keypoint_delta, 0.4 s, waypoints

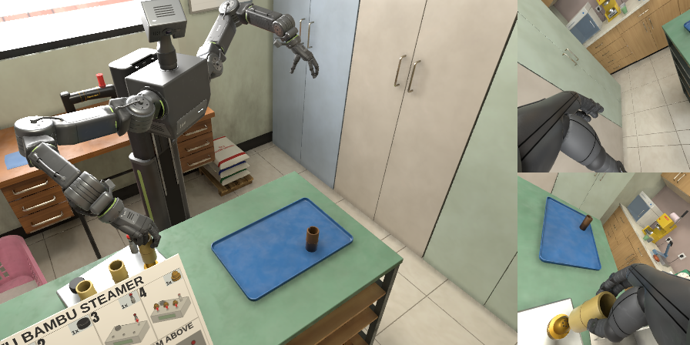R -306 731 648, 1 100 0, 99 -1 -11, 28, tips 12 19 104, 20 59 105, 4 61 105, -8 35 47, -19 36 42. L 171 634 1459, 0 100 0, -89 0 45, 81, tips 13 10 103, 18 -89 104, 3 -90 105, -11 -90 102, -24 -88 86. Base. Camera 929, -1 62 79, 100 2 0

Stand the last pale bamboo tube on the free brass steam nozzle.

R491525510512500498484500502t504530489i498484495m500484494r500500500l500499501 L501500500499501501499500501 B500500500
